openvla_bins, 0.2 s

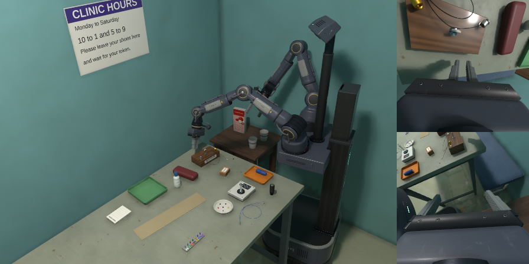R 372 -126 2237, -53 85 -8, -53 -25 81, 110. L -22 93 2072, -10 98 20, -66 9 -75, 16. Base. Camera 1994, -7 -86 -50

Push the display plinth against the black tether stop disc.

128 128 128 128 128 128 255 126 103 113 128 128 128 36 128 128 128
